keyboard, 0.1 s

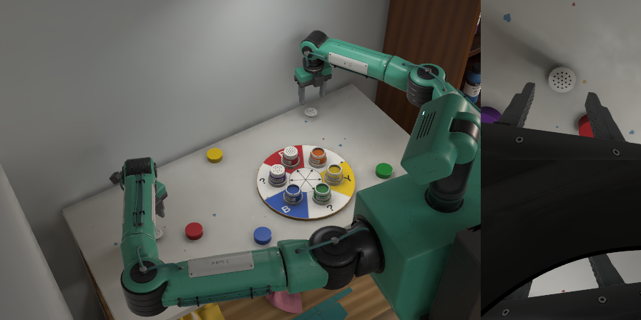R 175 1386 1580, 0 100 0, 93 0 38, 63. L -309 1397 1087, 0 100 0, 61 0 79, 63. Base. Camera 1465, -3 73 68, 100 4 0

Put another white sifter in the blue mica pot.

L> f13
